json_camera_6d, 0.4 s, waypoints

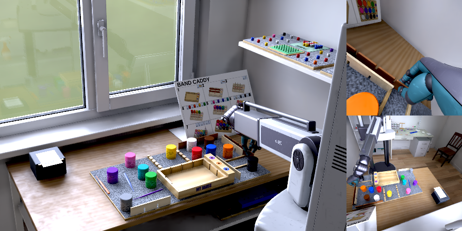R 329 160 1985, -3 91 41, 88 -18 45, 0, tips 15 41 121, 24 54 121, 7 54 122, -8 30 73, -17 31 64. Base. Camera 1000, 3 -91 -41
{"arm": {"position": [0.329, 0.160, 1.985], "rotation": [-0.482, -0.375, 0.792, 0.876, -0.177, 0.449], "gripper": 0.000, "thumb": [0.015, 0.041, 0.121], "index": [0.024, 0.054, 0.121], "middle": [0.007, 0.054, 0.122], "ring": [-0.008, 0.030, 0.073], "little": [-0.017, 0.031, 0.064]}, "base": [0.000, 0.000, 0.000]}

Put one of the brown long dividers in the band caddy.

{"arm": {"position": [0.325, 0.106, 1.957], "rotation": [-0.557, -0.358, 0.750, 0.830, -0.209, 0.517], "gripper": 0.000, "thumb": [0.022, 0.080, 0.094], "index": [0.018, 0.033, 0.111], "middle": [0.004, 0.034, 0.109], "ring": [-0.008, 0.028, 0.068], "little": [-0.016, 0.031, 0.059]}, "base": [0.000, 0.000, 0.000]}
